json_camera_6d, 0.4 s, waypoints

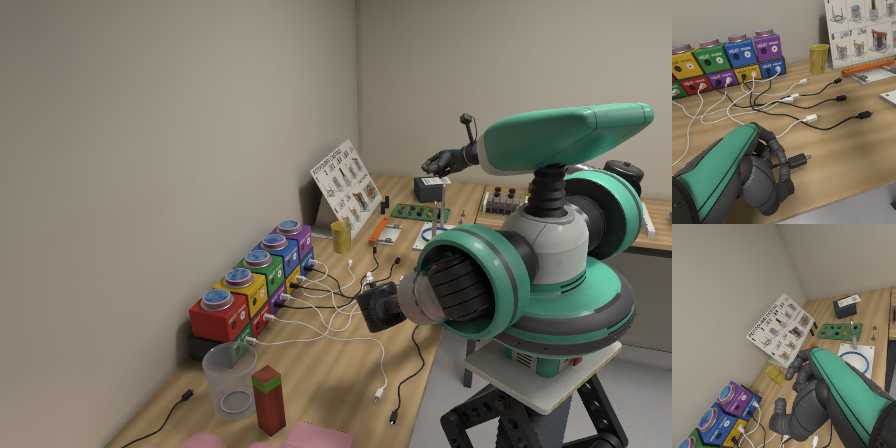R 254 -158 1542, -86 48 17, 4 -28 96, 16, tips 17 25 107, 17 69 108, 7 44 74, -10 40 66, -21 39 60. L 285 199 1538, 17 60 78, 96 8 -27, 0, tips 18 -37 106, 20 -53 108, 7 -44 64, -10 -41 57, -21 -40 52. Base. Camera 895, -4 -90 -43
{"right": {"position": [0.254, -0.158, 1.542], "rotation": [-0.504, -0.835, -0.222, 0.038, -0.279, 0.960], "gripper": 0.016, "thumb": [0.017, 0.025, 0.107], "index": [0.017, 0.069, 0.108], "middle": [0.007, 0.044, 0.074], "ring": [-0.010, 0.040, 0.066], "little": [-0.021, 0.039, 0.060]}, "left": {"position": [0.285, 0.199, 1.538], "rotation": [0.224, -0.793, 0.566, 0.959, 0.076, -0.273], "gripper": 0.000, "thumb": [0.018, -0.037, 0.106], "index": [0.020, -0.053, 0.108], "middle": [0.007, -0.044, 0.064], "ring": [-0.010, -0.041, 0.057], "little": [-0.021, -0.040, 0.052]}, "base": [0.000, 0.000, 0.000]}

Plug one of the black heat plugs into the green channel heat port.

{"right": {"position": [0.254, -0.158, 1.542], "rotation": [-0.505, -0.834, -0.223, 0.039, -0.279, 0.959], "gripper": 0.016, "thumb": [0.017, 0.025, 0.107], "index": [0.017, 0.069, 0.108], "middle": [0.007, 0.044, 0.074], "ring": [-0.010, 0.040, 0.066], "little": [-0.021, 0.039, 0.060]}, "left": {"position": [0.221, 0.174, 1.484], "rotation": [-0.017, -0.815, 0.579, 0.995, -0.068, -0.067], "gripper": 0.000, "thumb": [0.019, -0.048, 0.101], "index": [0.021, -0.043, 0.102], "middle": [0.007, -0.044, 0.063], "ring": [-0.010, -0.042, 0.056], "little": [-0.021, -0.041, 0.051]}, "base": [0.000, 0.000, 0.000]}
